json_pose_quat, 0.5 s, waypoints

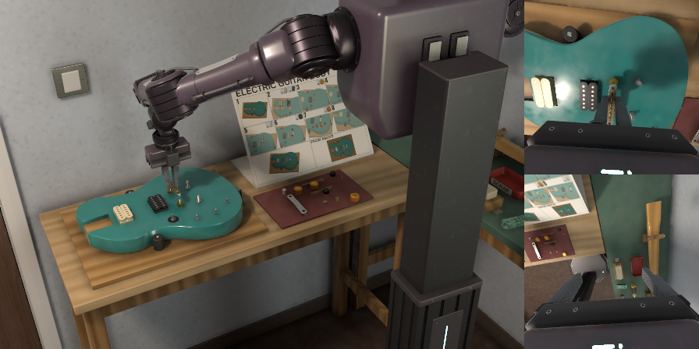R 378 -346 409, 0 0 -100, 0 -100 0, 110. L 486 435 114, 0 0 -100, 9 -100 0, 12. Base. Camera -990 733 1045, 80 -30 -52, -37 -93 -3
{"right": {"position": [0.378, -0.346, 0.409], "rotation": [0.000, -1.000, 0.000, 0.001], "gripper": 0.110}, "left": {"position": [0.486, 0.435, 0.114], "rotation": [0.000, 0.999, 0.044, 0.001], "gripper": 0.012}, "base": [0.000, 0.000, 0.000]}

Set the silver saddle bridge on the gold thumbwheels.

{"right": {"position": [0.378, -0.346, 0.408]}, "left": {"position": [0.487, 0.433, 0.113], "rotation": [-0.002, 0.999, 0.038, 0.002], "gripper": 0.000}}
